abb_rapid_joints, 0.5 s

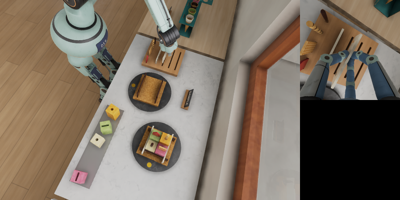R joints 9 33 104 39 48 -39, 473 37 905, -1 45 -89, 100 1 -1, 3, tips 0 -11 147, 6 6 146, -7 5 146. Torso joints 281. Base. Camera 556 -676 1734, -8 40 -91, 94 34 7
MoveAbsJ [8.8,33.1,103.6,38.5,48.0,-38.7], vmax, fine, tool0;
g_MoveTo 2.9;
Set_thumb [0.0,-11.4,147.4];
Set_index [6.3,5.5,145.9];
Set_middle [-6.6,5.5,145.7];
Set_torso [281.1];
Set_base [0.0,0.0,0.0];

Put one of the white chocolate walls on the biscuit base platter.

MoveAbsJ [9.0,32.7,103.3,38.0,48.7,-38.3], vmax, fine, tool0;
g_MoveTo 0.0;
Set_thumb [0.0,0.9,141.4];
Set_index [-3.7,-2.8,138.9];
Set_middle [3.4,-1.7,138.7];
Set_base [-0.1,-0.1,0.0];
